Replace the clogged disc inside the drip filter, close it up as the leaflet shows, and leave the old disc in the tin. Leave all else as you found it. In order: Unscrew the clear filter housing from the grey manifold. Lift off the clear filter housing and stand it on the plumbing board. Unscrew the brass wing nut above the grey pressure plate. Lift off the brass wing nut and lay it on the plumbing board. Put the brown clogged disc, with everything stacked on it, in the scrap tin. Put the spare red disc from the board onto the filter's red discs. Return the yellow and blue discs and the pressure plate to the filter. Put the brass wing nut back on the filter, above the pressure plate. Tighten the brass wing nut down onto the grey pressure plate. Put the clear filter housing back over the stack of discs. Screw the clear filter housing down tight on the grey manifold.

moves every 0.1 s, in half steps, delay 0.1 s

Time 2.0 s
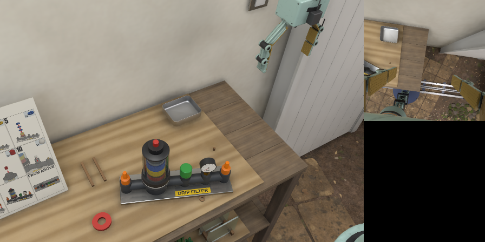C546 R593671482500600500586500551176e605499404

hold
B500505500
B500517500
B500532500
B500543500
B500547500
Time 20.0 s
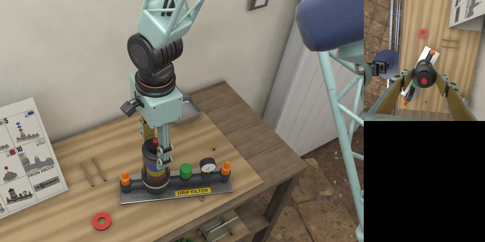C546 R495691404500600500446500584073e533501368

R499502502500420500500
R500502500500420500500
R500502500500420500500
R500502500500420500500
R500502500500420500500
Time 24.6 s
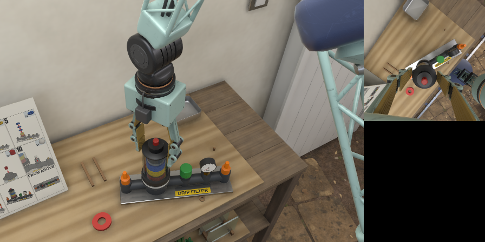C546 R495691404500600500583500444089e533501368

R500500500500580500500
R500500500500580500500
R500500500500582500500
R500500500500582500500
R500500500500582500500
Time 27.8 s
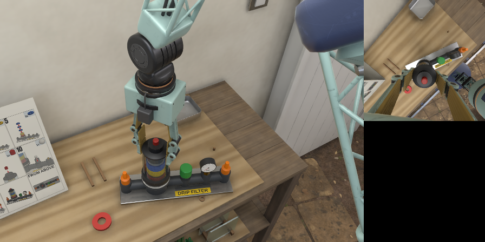C546 R494691404500600500594500466073e533501367

R499502502500418500500
R499502502500420500500
R499502502502420501500
R499502502502420501500
R499502502502420501500
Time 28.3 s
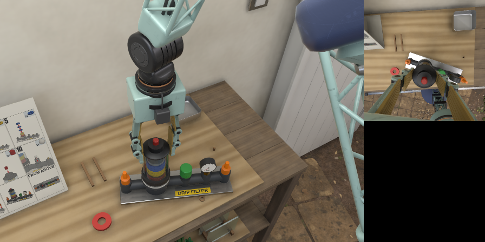C546 R495691404500600500592500540073e533501367

R499502502500420500500
R499502502500420500500
R499502502500420500500
R499502502500420500500
R499502502500420500500
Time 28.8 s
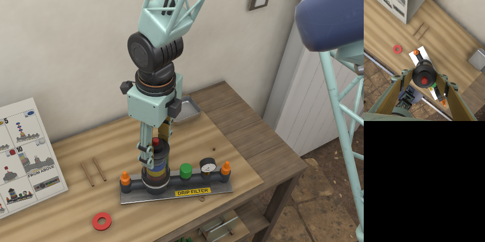C546 R495690404500600500540500592073e533501367

R499502502502420501500
R499502502502420501500
R499502502500420500500
R499502502500420500500
R499502502500420500500
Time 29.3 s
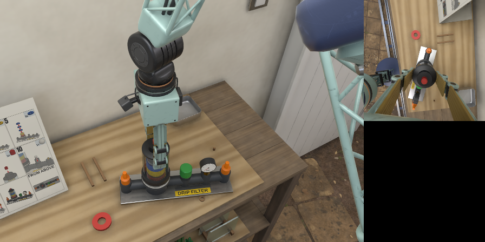C546 R495690404500600500466500594073e533500367

R499502502500420500500
R499502502500420500500
R499502502500420500500
R499502502500420500500
R499502502500420500500
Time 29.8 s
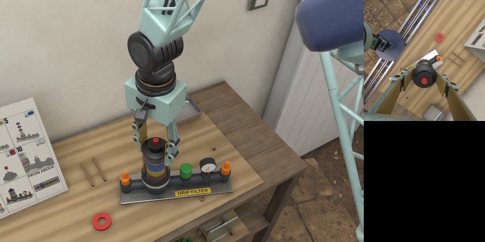C546 R495690404500600500411500545073e533500367

R500502500500420500500
R500502500500420500500
R500502500500418500500
R500502500500418500500
R500502500502428501515
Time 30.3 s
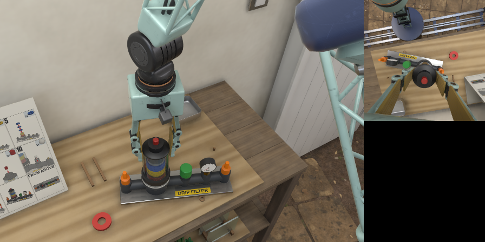C546 R494690404500600500404500471073e533500367

R500502500502458501500
hold
hold
R500500500500512500500
R500500500500540500500
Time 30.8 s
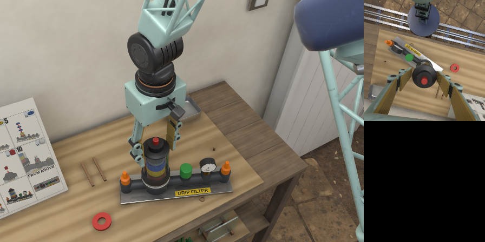C546 R494690404500600500419500441088e533500367

R500500500500568500500
R500500500500580500500
R500500500500580500500
R500500500500578500500
R500500500500580500500
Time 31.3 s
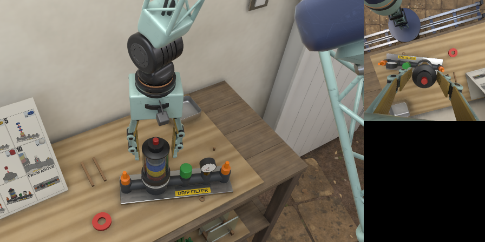C546 R494690404500600500400500495088e533500367

R500500500500580500500
R500500500500578500500
R500500500500578500500
R500500500500580500500
R500500500500580500500
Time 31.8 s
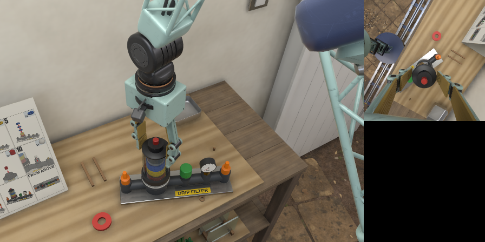C546 R494690404500600500424500565088e533500367

R500500500500578500500
R500500500500578500500
R500500500500580500500
R500500500500580500500
R500500500500578500500
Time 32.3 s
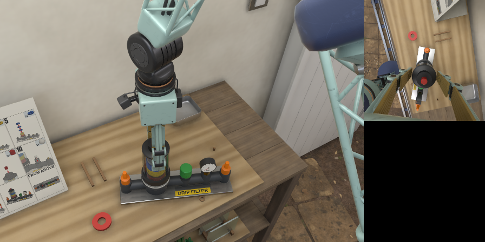C546 R495690404500600500490500600088e533500367

R500500500500564500460
R500500500500532500460
R500500500500506500460
R500500500500498500460
R499500502500498500490
